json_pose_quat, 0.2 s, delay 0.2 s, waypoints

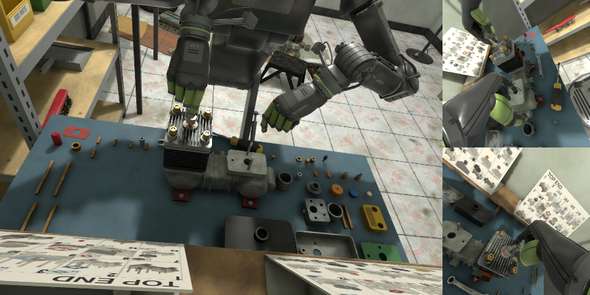R 428 -147 252, 5 -1 -100, 100 -1 5, 2, tips 14 36 124, 15 61 125, 7 45 63, -10 43 56, -22 42 51. L 371 74 182, -1 0 -100, -31 95 0, 39, tips 15 -10 124, 15 -84 125, 7 -43 74, -10 -40 66, -21 -39 60. Base. Camera 892 -154 662, -66 13 -74, -1 98 18
{"right": {"position": [0.428, -0.147, 0.252], "rotation": [0.021, 0.709, 0.705, 0.016], "gripper": 0.002, "thumb": [0.014, 0.036, 0.124], "index": [0.015, 0.061, 0.125], "middle": [0.007, 0.045, 0.063], "ring": [-0.010, 0.043, 0.056], "little": [-0.022, 0.042, 0.051]}, "left": {"position": [0.371, 0.074, 0.182], "rotation": [0.003, 0.158, -0.987, 0.000], "gripper": 0.039, "thumb": [0.015, -0.010, 0.124], "index": [0.015, -0.084, 0.125], "middle": [0.007, -0.043, 0.074], "ring": [-0.010, -0.040, 0.066], "little": [-0.021, -0.039, 0.060]}, "base": [0.000, 0.000, 0.000]}

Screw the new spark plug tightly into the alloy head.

{"right": {"position": [0.428, -0.148, 0.253], "rotation": [0.010, 0.391, 0.920, 0.018], "gripper": 0.007, "thumb": [0.014, 0.031, 0.124], "index": [0.015, 0.063, 0.125], "middle": [0.007, 0.044, 0.067], "ring": [-0.010, 0.041, 0.060], "little": [-0.022, 0.040, 0.054]}, "left": {"position": [0.370, 0.073, 0.182], "rotation": [-0.001, 0.158, -0.987, 0.001], "thumb": [0.015, -0.009, 0.125], "ring": [-0.010, -0.040, 0.065], "little": [-0.021, -0.039, 0.059]}}
